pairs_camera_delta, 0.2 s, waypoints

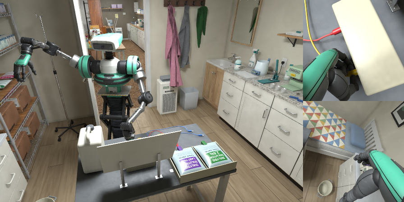R -769 -153 1155, 2 88 47, -9 47 -88, 96, tips 15 -12 123, 21 106 124, 4 106 125, -13 107 122, -28 104 102. L -152 383 1256, -39 92 2, -80 -33 -51, 1, tips 16 -35 105, 18 -58 109, 7 -45 62, -10 -43 56, -22 -42 51. Base. Camera 1754, -2 -89 -46

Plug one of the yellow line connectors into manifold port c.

R: position x=+0 y=+0 z=+0 | L: position x=-2 y=+0 z=+1 rotation rx=-0.1 ry=+0.1 rz=+0.0 grip=+1 thumb thumb_x=+0 thumb_y=+1 thumb_z=+0 index index_x=+0 index_y=-1 index_z=+0 middle middle_x=+0 middle_y=+0 middle_z=+0 ring ring_x=+0 ring_y=+0 ring_z=+0 little little_x=+1 little_y=+0 little_z=+0 | base forward=+0 left=+0 turn_left=+0.0
